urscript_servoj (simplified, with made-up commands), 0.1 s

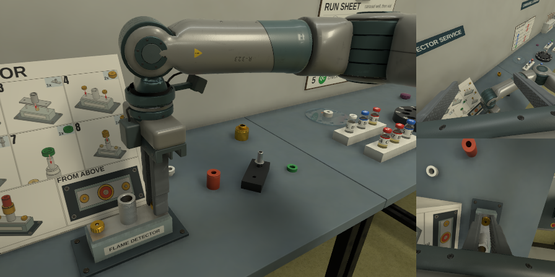R joints 82 18 -86 91 -98 92 165, 624 -32 61, 0 0 -100, -100 5 0, 19. L joints 107 30 -45 112 -94 91 46, 555 40 590, 60 -58 -55, -67 -74 6, 128. Torso joints 707. Camera 238 143 402, 72 -52 -46, -57 -82 3
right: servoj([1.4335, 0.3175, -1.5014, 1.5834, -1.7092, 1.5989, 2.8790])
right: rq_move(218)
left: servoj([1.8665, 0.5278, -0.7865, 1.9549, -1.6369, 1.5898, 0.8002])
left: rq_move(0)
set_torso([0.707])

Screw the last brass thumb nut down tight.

right: servoj([1.4348, 0.3158, -1.5007, 1.5812, -1.7073, 1.6005, 2.8780])
right: rq_move(188)
